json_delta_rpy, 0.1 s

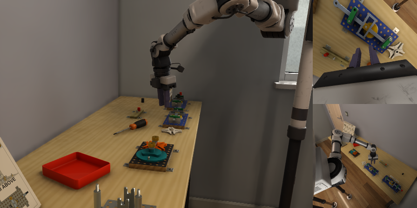R 615 180 80, -5 -13 -99, -91 42 -1, 24. Base. Camera 108 1233 350, 45 -87 -23, -89 -46 3

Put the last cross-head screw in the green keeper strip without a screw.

{"arm": {"position": {"x": 10.5, "y": -3.4, "z": -0.4}, "rotation": {"roll": -1.2, "pitch": 0.1, "yaw": 10.4}}}
